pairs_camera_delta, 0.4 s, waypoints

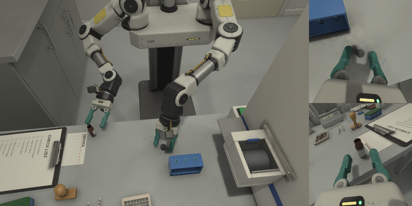R -223 74 745, -25 89 -37, -96 -20 18, 44. L 33 146 699, -17 89 43, -93 -29 23, 40. Camera 666, -1 -62 -79

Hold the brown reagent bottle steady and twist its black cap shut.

R: position x=-7 y=+20 z=-12 rotation rx=+0.0 ry=+0.0 rz=+0.1 | L: position x=-2 y=+7 z=+4 rotation rx=-0.2 ry=+0.0 rz=+0.0
